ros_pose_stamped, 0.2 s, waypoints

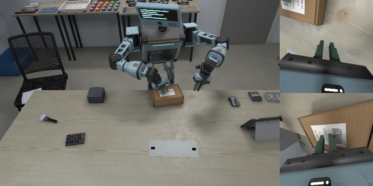R 547 -31 98, -4 50 -87, 7 -86 -50, 14. L 627 173 160, 1 -30 -95, -6 95 -30, 18. Base. Camera 1760 -235 1169, -75 0 -66, 6 100 -6
right_pose: {position: {x: 0.5469, y: -0.0310, z: 0.0978}, orientation: {x: -0.965, y: -0.040, z: 0.010, w: 0.259}}
right_gripper: {position: 0.0137}
left_pose: {position: {x: 0.6272, y: 0.1730, z: 0.1601}, orientation: {x: -0.030, y: 0.988, z: -0.154, w: 0.001}}
left_gripper: {position: 0.0180}
base: {forward: 0.0000, left: 0.0000, turn_left: 0.000}

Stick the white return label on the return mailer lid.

right_pose: {position: {x: 0.5460, y: -0.0305, z: 0.0938}, orientation: {x: -0.965, y: -0.040, z: 0.010, w: 0.257}}
right_gripper: {position: 0.0142}
left_pose: {position: {x: 0.6276, y: 0.1739, z: 0.1595}, orientation: {x: -0.031, y: 0.988, z: -0.154, w: 0.000}}
base: {forward: 0.0000, left: 0.0001, turn_left: 0.000}
